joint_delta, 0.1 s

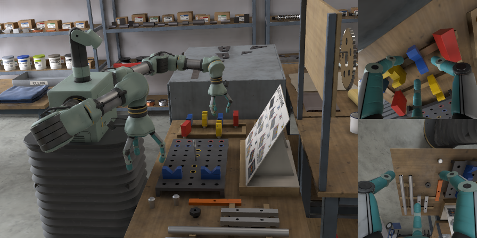R joints 140 73 -116 126 -109 124 128, 328 -359 261, 0 0 -100, 50 87 0, 104, tips 0 -60 146, 52 30 147, -52 30 147. L joints 96 65 -102 69 -115 97 -26, 514 547 90, 5 -1 -100, 100 0 5, 67, tips 0 41 147, 36 -21 146, -36 -21 147. Torso joints 277. Base. Camera 659 -1591 867, -15 92 -35, 99 14 -7

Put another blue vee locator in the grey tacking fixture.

R500500500500500500500501t500500500i500500500m500500500 L495500501500500493504500t500500500i500500500m500500500 B500500500
